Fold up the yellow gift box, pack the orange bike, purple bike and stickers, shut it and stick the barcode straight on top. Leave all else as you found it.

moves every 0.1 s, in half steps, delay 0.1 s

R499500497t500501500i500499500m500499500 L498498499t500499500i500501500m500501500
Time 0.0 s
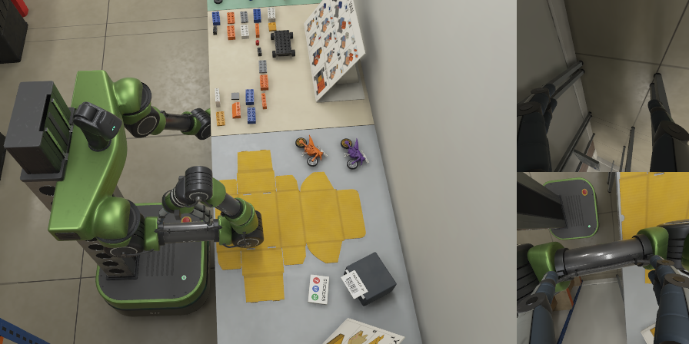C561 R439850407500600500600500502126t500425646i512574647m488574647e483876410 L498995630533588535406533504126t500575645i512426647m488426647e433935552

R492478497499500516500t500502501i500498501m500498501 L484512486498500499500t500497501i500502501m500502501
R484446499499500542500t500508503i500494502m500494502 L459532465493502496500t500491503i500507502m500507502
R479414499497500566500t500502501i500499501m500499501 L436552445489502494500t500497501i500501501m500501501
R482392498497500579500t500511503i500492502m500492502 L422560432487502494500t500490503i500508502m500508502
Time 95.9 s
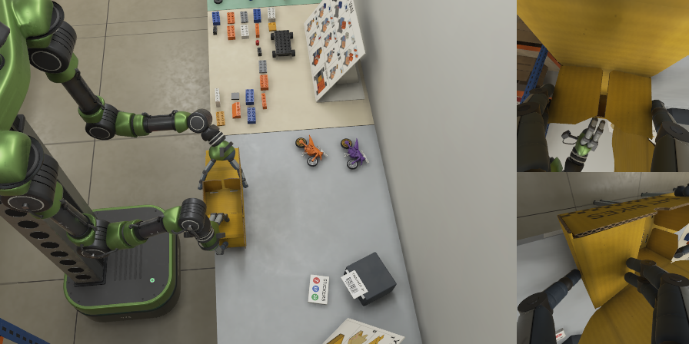C561 R465887411530588538494462592059t500462646i512538646m488537647e367864399 L463893458501558419600506505126t500577644i512425646m488422645e358864508

R497532503461502489500t500506499i500494500m500496499
R498528499473502491500t500506499i500495500m500496499
R499526497479502493500t500506499i500495500m500496500
R497524495485500495500t500506500i500495500m500496500
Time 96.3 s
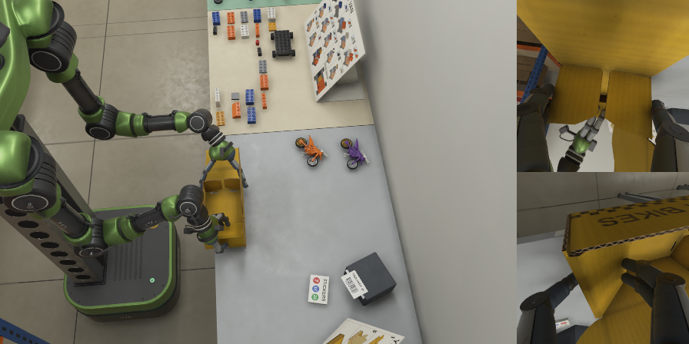C561 R465892411536591521493480598049t500466645i512533646m488532646e364864399 L463893458501558419600506505126t500577644i512425646m488422645e359864508

R497520495488500498500t500506500i500495500m500496500
R498518493492500499500t500506499i500494499m500495499
R498516493t500507499i500493499m500494499
R498514493496500501500t500508498i500493499m500494499
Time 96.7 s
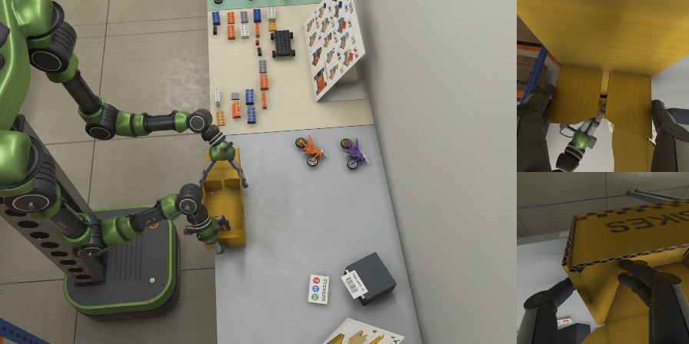C561 R465894410537592516493486599041t500470645i512529646m488528646e363865399 L463893458501558419600506505126t500577644i512425646m488422645e359864508

R498514493496500501500t500508499i500493500m500495500
R498512493t500508498i500492499m500495499
R498510493498500499500t500508499i500492499m500495500
R498508493498500499500t500509498i500492498m500494499
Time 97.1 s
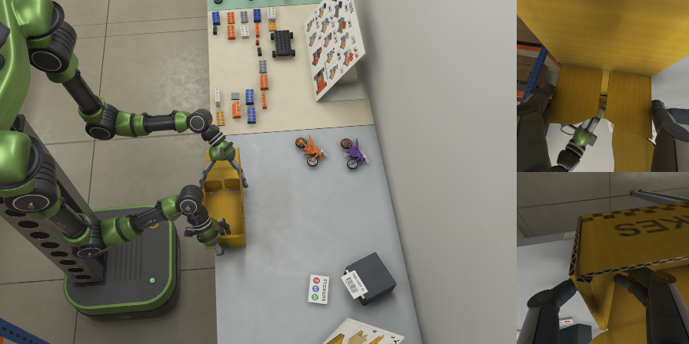C561 R465896409537592513493488599027t500477643i512522645m488521645e362865399 L463893458501558419600506505126t500577644i512425646m488422645e359864508

R498508493498500499500t500509498i500492498m500494499
R498506493t500509498i500492499m500494499
R498506493497500501500t500509498i500492499m500494499
R497504495500500500500t500509498i500493499m500493499
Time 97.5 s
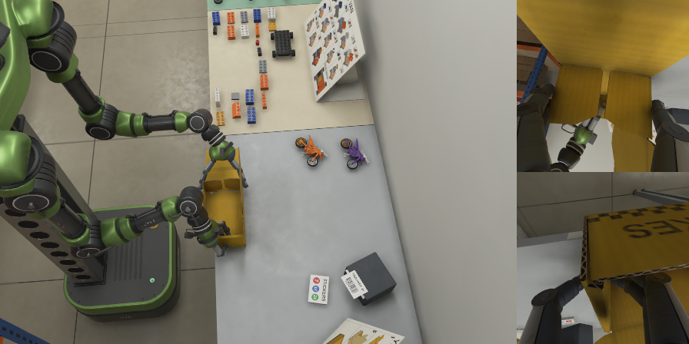C561 R465897407537592512493490599015t500483642i512516645m488515644e362865399 L463893459501558419600506505126t500577644i512425646m488422645e359864508

R497504497502500501500t500509498i500492498m500492498
Rt500510498i500493498m500492498
R496502499504500501500t500510497i500493498m500492498
R498500499506500502500t500511496i500494498m500492497
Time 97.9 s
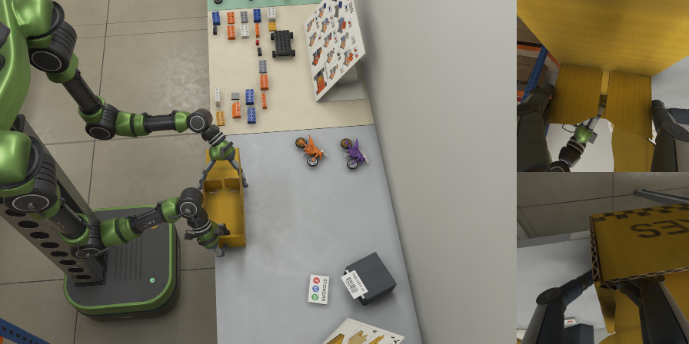C561 R465897407537592512493490599005t500488642i512510644m488510644e362865399 L463893459501558419600506505126t500577644i512425646m488421645e359864508

R496502499t500512496i500493498m500491497
R496502499506500500500i500492497m500490496
R496502499t500513495i500491497m500489495
Rt500514494i500490496m500487494
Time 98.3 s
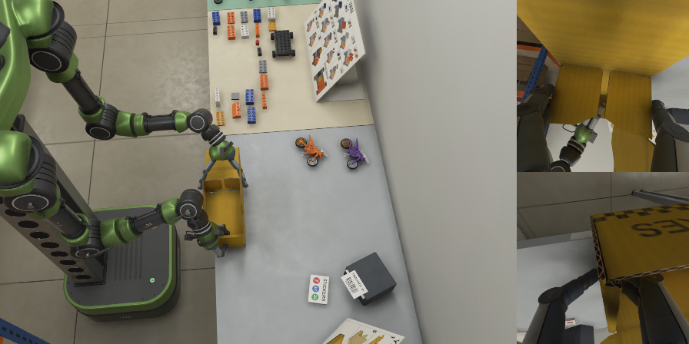C561 R465897406537592514493487599004t500489643i512510644m488510644e361865399 L463893459501558419600506505126t500577644i512425646m488421645e359864508

Ri500489496m500486494
R498502499t500515493i500488495
Rt500516493m500485493
hold
Rt500517492i500486494m500483492
L498500499t500498501i500501500m500503501
Rt500519491i500485493m500482491 L497498503t500499500i500501500m500501500
L497498509t500501500i500499500m500499500
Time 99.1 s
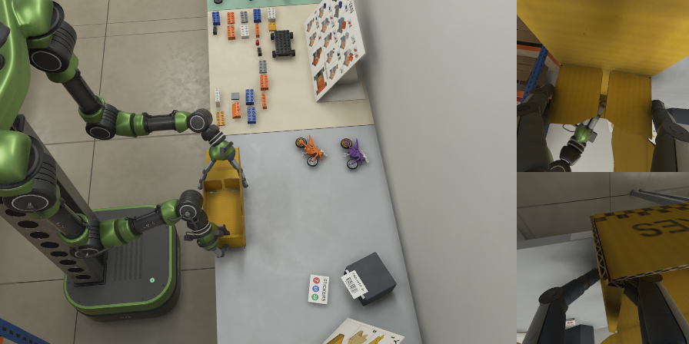C561 R465897406537592515493487599003t500489643i512509644m488510644e361865399 L463893459501558419600506505126t500577644i512425646m488421644e359864508

L497496516t500502499i500497499m500497499
Rm500481490 L494494523t500499500i500499500m500500501
L477482543t500499500i500501500m500501500
L454466561t500495502i500505502m500510503
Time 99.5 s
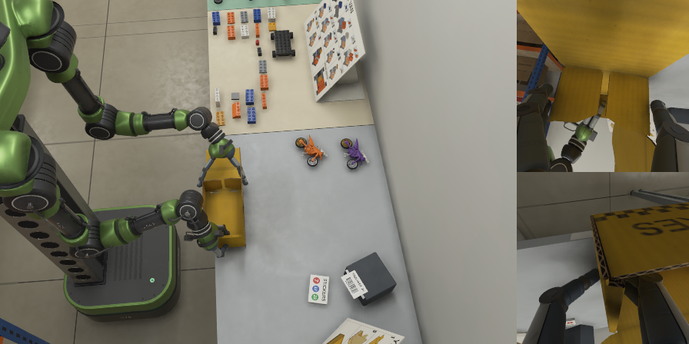C561 R465897406537592515493487599003t500489643i512509644m488510644e361865399 L462892462501558419600505505126t500577644i512424645m488420644e357864508

L429442554t500490501i500512501m500518502
L416422531t500488501i500511501m500513501
L428404495499492508500t500488500i500512500m500512500
L453398465501482517500t500488500i500511500m500511500
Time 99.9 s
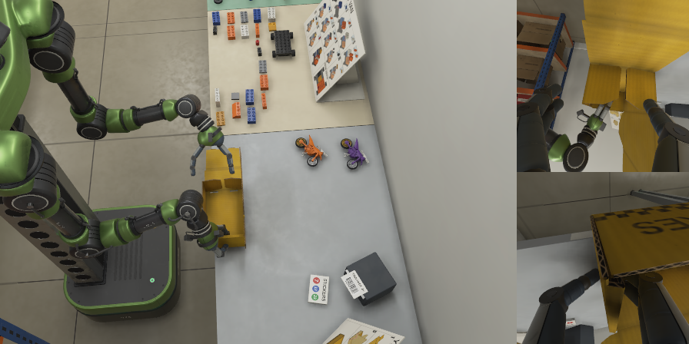C561 R465897406537592515493487599003t500489643i512509644m488510644e361865399 L450881468502559419600506506110t500565646i512437647m488438647e347865508

L481416443501466530500t500488500i500511500m500512500
L497442434501452540500t500488500i500511500m500512500
L506464430501444549500t500488500i500511500m500512500
Rt500518492m500480490 L511478430500440551500t500489500i500511500m500510500
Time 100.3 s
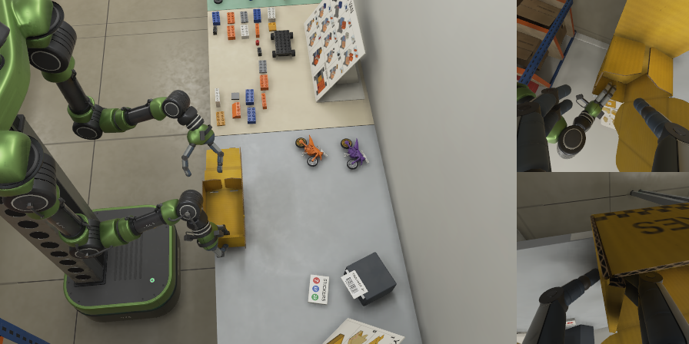C561 R465897406537592515493487599003t500489643i512509644m488510644e361865399 L448871459507560420593525527081t500550646i512451647m488452647e349865508

L515484429499438552500t500495500i500504500m500505500
L520488429501436553500t500496500i500504500m500504500
L527494425501436553500i500502500m500502500
R498502499 L536500417501436553500t500493500i500505500m500505500
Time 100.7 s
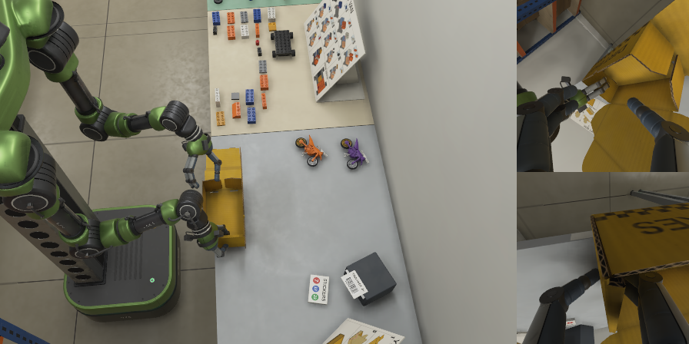C561 R465897406537592515493487599003t500489643i512509644m488510644e361865399 L451869449515563424572546552069t500544646i512456647m488458647e355864506

L553510410501436553500t500498500i500501500m500502500
Rm500479489 L568518403503436554500t500501500i500501500m500499500
L579526396503438554500t500502500m500498500
L580534394502442549500m500499500
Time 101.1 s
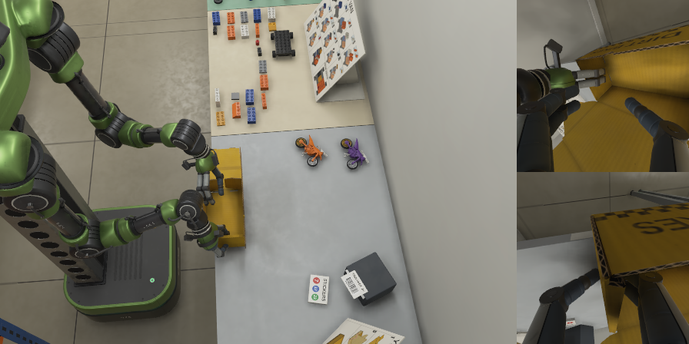C561 R465897406537592515493487599003t500489643i512509644m488510644e361865399 L462872433521569431528563572066t500542646i512459647m488459647e376860494

L566550398502452539500
L547562410501466528500
L526554435501480517500
L511534461
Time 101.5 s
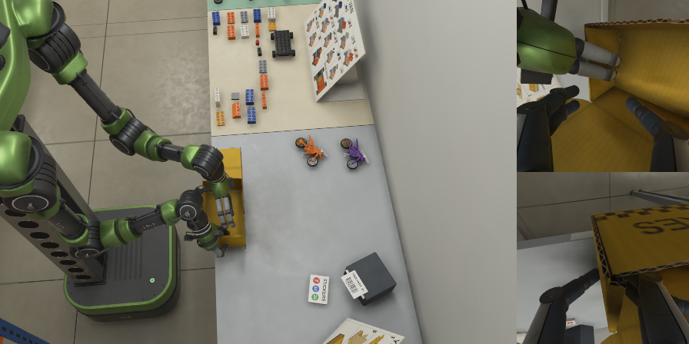C561 R465897406537592515493487599003t500489643i512509644m488510644e361865399 L471881418522574437499565576066t500542646i512459647m488459647e389852484

L504516482
hold
hold
hold
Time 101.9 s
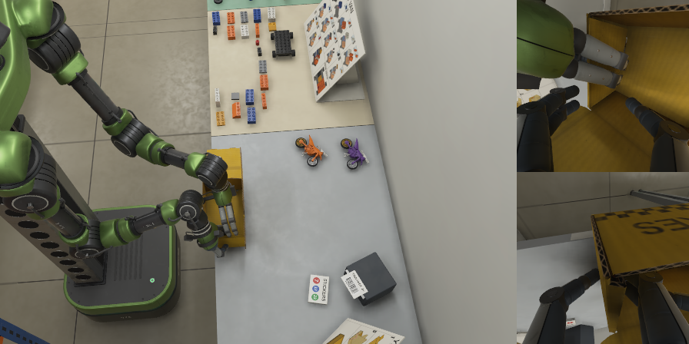C561 R465897406537592515493486599003t500489643i512509644m488510644e361865399 L472883416522574437497565576066t500542646i512459647m488459647e390852482

Rt500517492m500478488
hold
hold
hold
L497498503
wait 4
Rt500512496i500488495m500481490 L499508502
Rt500508497i500491496m500484491 L499520502
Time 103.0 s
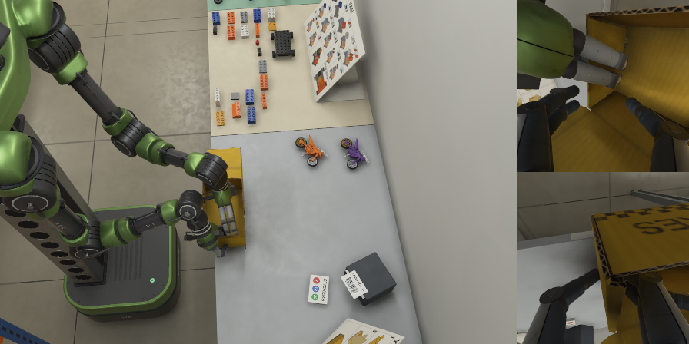C561 R465897406537592515493486599003t500489643i512509644m488510644e361865399 L472883416522574437497565576066t500542646i512459647m488459647e389852483

Rt500507498i500493497m500486492 L498528506500502500500
Rt500506498i500494498m500487493 L499530510
Rt500505499i500495499m500489495 L498530512
Ri500496499m500490496 L497530514
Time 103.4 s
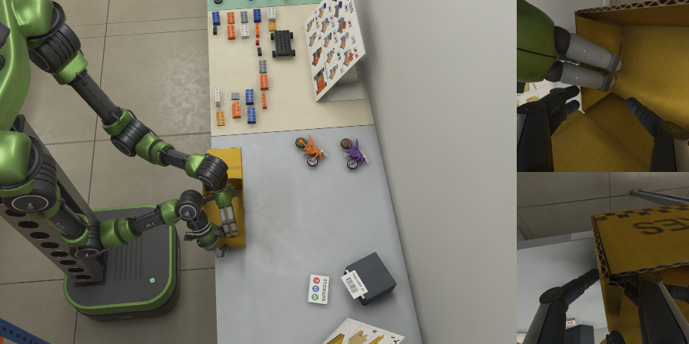C561 R465897406537592515493486599004t500488643i512510645m488510644e361865399 L472887417522574437498565576066t500542646i512458647m488459647e389852484

Rt500504499 L497534514i500503500
Rm500491496 L497536514i500507500
Ri500496499 L497534509i500511500
Ri500497499 Li500515501m500507501
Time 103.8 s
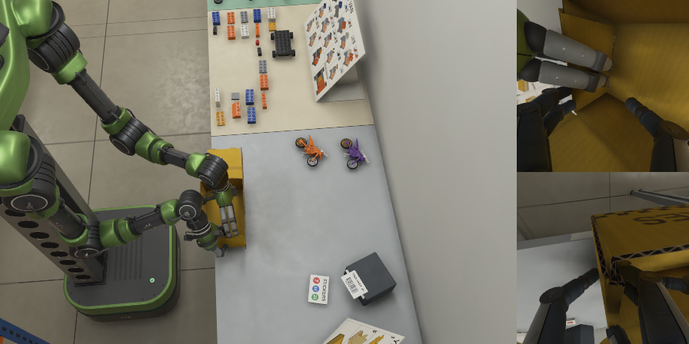C561 R465897406537592515493487599005t500488644i512510645m488510645e361865399 L472889418522573435499567574075t500542646i512447646m488452646e387853485

Rt500504499m500492496 Li500520501m500511501
Li500523501m500513501
Li500526500m500515500
Rt500505498i500496498m500491496 Li500529500m500517500
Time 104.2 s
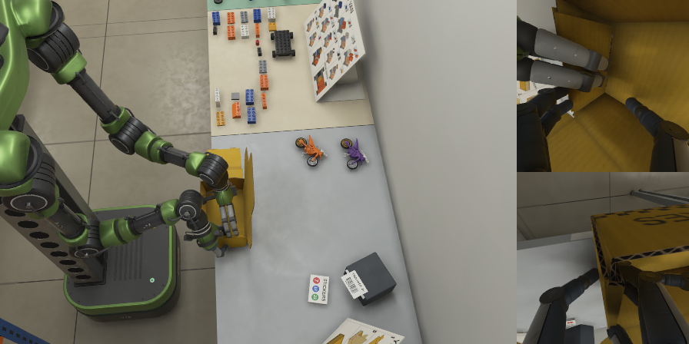C561 R465897406537592515493487599005t500488644i512510645m488510645e361865399 L472890419522572434499568573077t500542646i512445645m488450646e387854486

Li500531499m500519500
Rt500505499 L496526505i500533499m500520500
L496532507i500534498m500520500
L496534507i500535497m500521499
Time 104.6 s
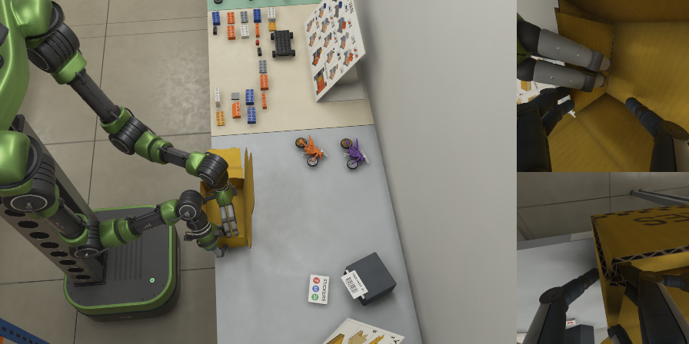C561 R465897406537592515493487599005t500488644i512510645m488510645e361865399 L472890418522571433499569573075t500542646i512448646m488452646e387854486

Li500537497m500522499
Li500539496m500524499
Li500541496m500525498
Li500543495m500526498
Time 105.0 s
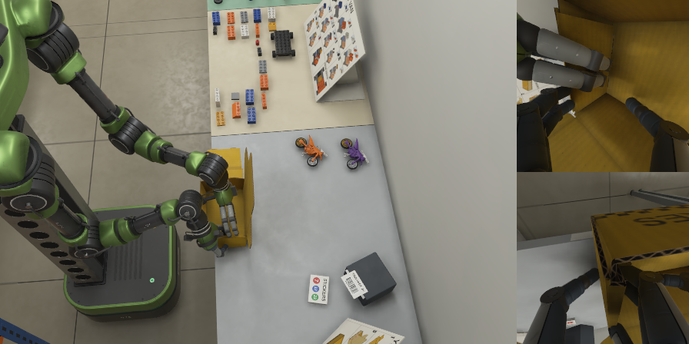C561 R465897406537592515493487599005t500488644i512510645m488511645e362865399 L472890418522570433500569572074t500542646i512449646m488453647e387854486

Li500544494m500527497
Li500545493m500527497
L495538509i500545493m500528497
L495542509i500546492m500528496
Lm500528496
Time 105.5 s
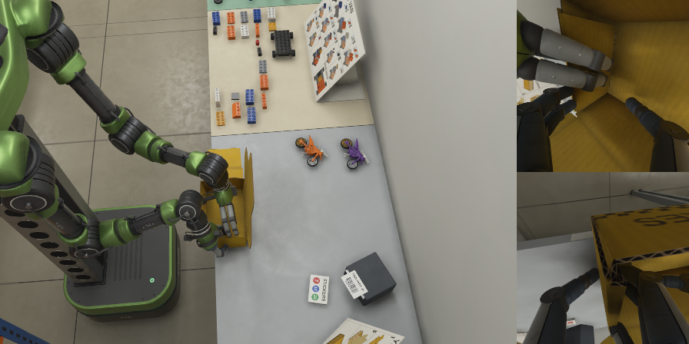C561 R465897406537592515493486599005t500488644i512510645m488511645e362865399 L472889418522570432500570572071t500542646i512452646m488455647e387854486

L494544511i500545491m500529495
Lm500530495
Lm500530494
Lm500531494
Lm500532494
R502502501 Li500546491
Li500546490m500533493
R502502501500500500500
Lm500534492
